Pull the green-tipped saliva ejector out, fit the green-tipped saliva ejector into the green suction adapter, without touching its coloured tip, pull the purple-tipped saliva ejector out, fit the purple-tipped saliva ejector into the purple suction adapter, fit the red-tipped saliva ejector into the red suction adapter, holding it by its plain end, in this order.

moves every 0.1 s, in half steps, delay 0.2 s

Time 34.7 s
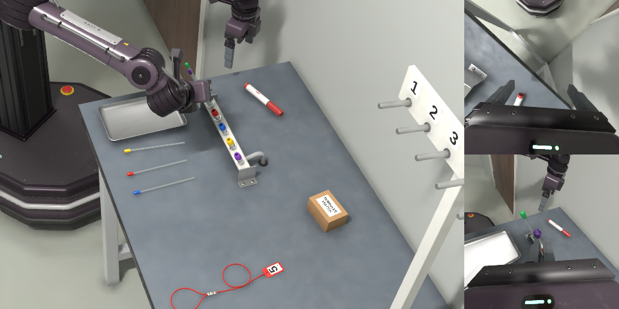C548 R511812585537556574591464482005e414749576 L536835645500600500547500588110e472808701

R513476459512538507500
R521482450516544509500
R526488444518548507500
R527492439518548507500
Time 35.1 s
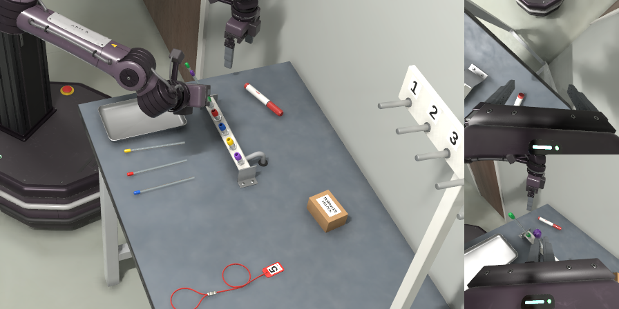C548 R513807577551553568586470459005e408751574 L535835645500600500547500588110e472808701

R527496437519548508500
R526500438520548507500
R526506438522548505500
R526514441520544504500
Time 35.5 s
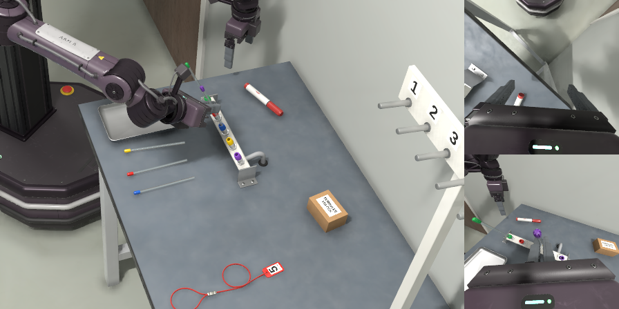C548 R520807563570547553567484427006e404757572 L536835645500600500547500588110e472808701

R526524451517540504500
R523526470513528503500
R518526491507514501500
R510520503
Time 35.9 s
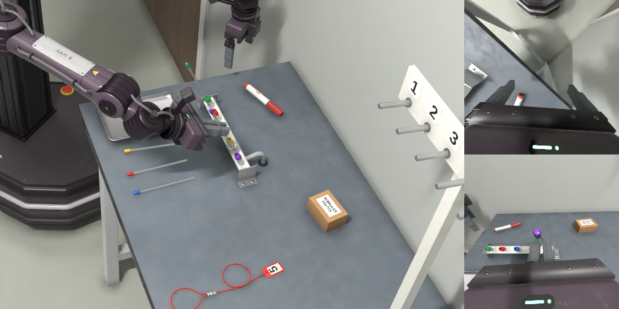C548 R526811550583544536541498409006e404764572 L536835645500600500547500588110e472808701

hold
hold
hold
R499498504
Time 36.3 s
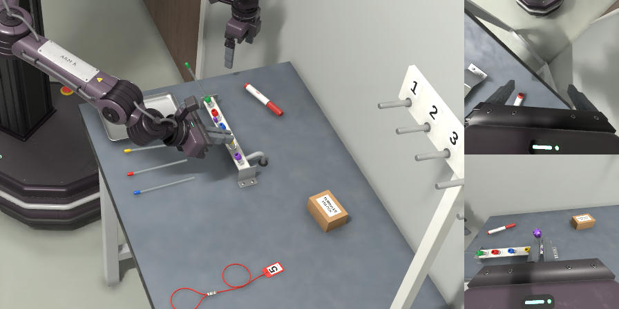C548 R528815549584543534537500407006e406767573 L536835645500600500547500588110e472808701

hold
hold
hold
hold
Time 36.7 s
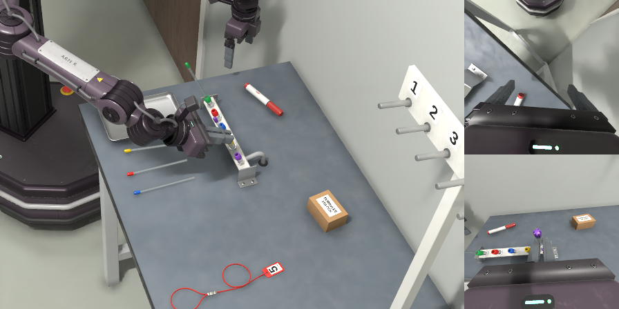C548 R528815549584543534537500407006e406767573 L536835645500600500547500588110e472808701

hold
R499500504
R500502503
R502506504
R502508504
R500508506
R500508506
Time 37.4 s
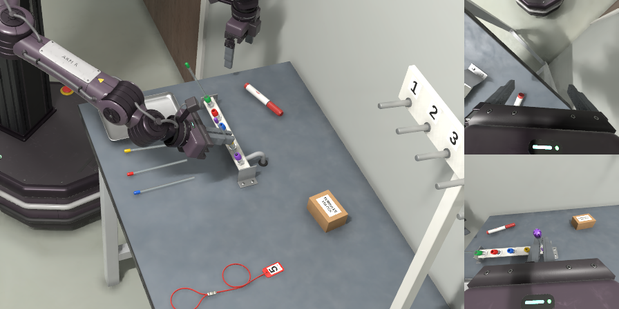C548 R528816549584543534538500407006e407768574 L536835645500600500547500588110e472808701

R502510507
R502512507500500503500
R503514505
R505516507
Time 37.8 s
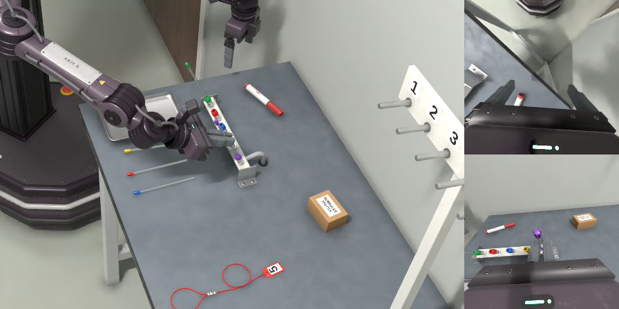C548 R529817550584542534537500407006e408769574 L535835645500600500547500588110e472808701

R504520508
R504522508
R504520508
R504524511500500506500
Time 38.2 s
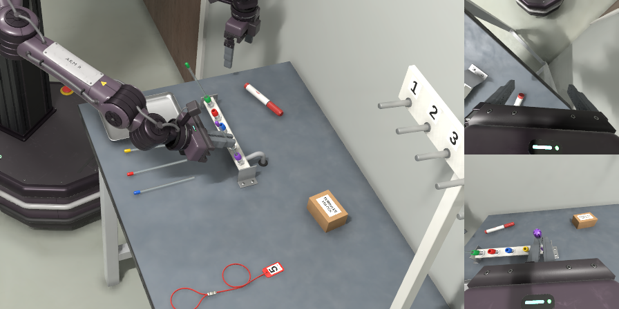C548 R529819550584542534537500407006e409770575 L535835645500600500547500588110e472808701

R505528512
R502500501500500500500
R499502504500500503500
hold
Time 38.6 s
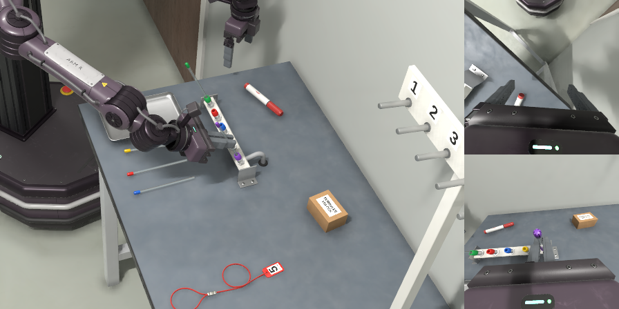C548 R529819550584542534537500407006e410770575 L535835645500600500547500588110e472808701

hold
R499502507 L497498503
hold
R498502506500500503500
